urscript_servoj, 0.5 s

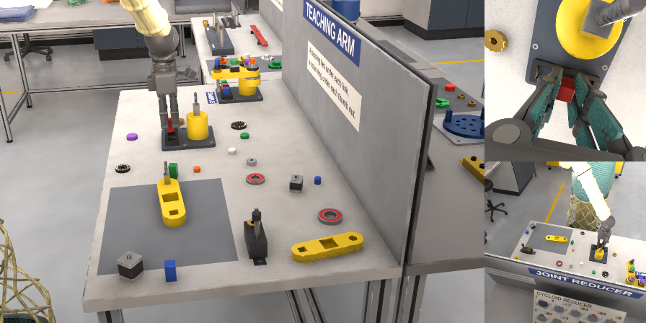R joints 127 -10 40 98 -42 -41 66, 647 190 65, 1 0 -100, 2 -100 0, 19. Torso joints 659. Base. Camera 699 -1199 652, 9 88 -47, 99 -12 -2
servoj([2.2203, -0.1761, 0.6976, 1.7157, -0.7305, -0.7107, 1.1544])
rq_move(211)
set_torso([0.659])
set_base([0.000, 0.000, 0.0000])

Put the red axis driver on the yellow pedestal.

servoj([2.2093, -0.1833, 0.6890, 1.7139, -0.7358, -0.6982, 1.1497])
rq_move(228)
set_base([0.000, 0.000, -0.0001])
